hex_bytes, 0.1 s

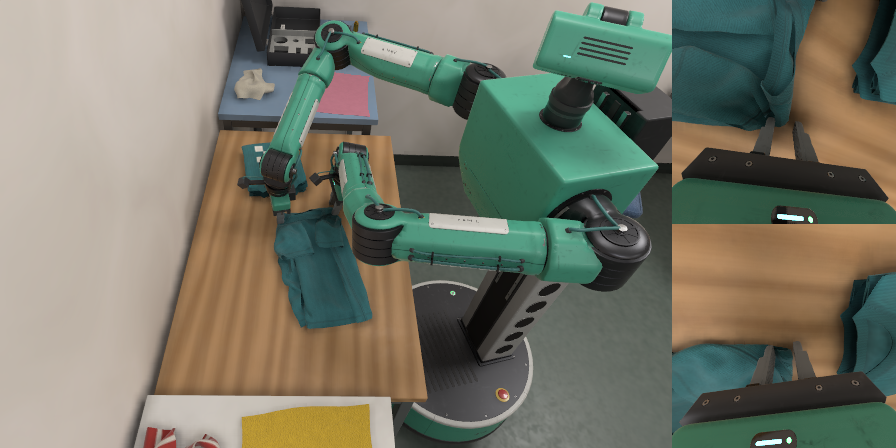R -114 978 861, -3 99 9, -24 -10 97, 27. L 46 980 904, -17 98 5, -24 -9 97, 27. Base. Camera 999, 4 76 65, 100 -5 0

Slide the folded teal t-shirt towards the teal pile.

7FD8348077D87FF7FEB937F78408017E27F07EEB9B800800800
